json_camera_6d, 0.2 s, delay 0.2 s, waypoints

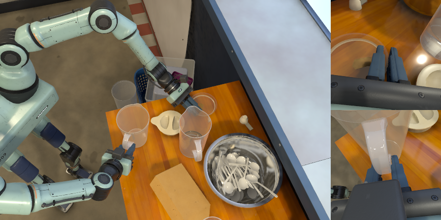R -131 133 1118, 27 -42 87, 95 25 -18, 22. L 124 6 1243, 71 71 7, -63 67 -38, 11. Camera 1101, -1 -50 -86
{"right": {"position": [-0.131, 0.133, 1.118], "rotation": [0.146, -0.872, -0.467, 0.951, 0.254, -0.178], "gripper": 0.022}, "left": {"position": [0.124, 0.006, 1.243], "rotation": [0.319, -0.223, -0.921, -0.633, 0.673, -0.382], "gripper": 0.011}}

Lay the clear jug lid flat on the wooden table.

{"right": {"position": [-0.131, 0.133, 1.119], "rotation": [0.140, -0.872, -0.469, 0.952, 0.249, -0.178], "gripper": 0.000}, "left": {"position": [0.133, -0.002, 1.223], "rotation": [0.320, -0.223, -0.921, -0.633, 0.674, -0.382], "gripper": 0.000}}
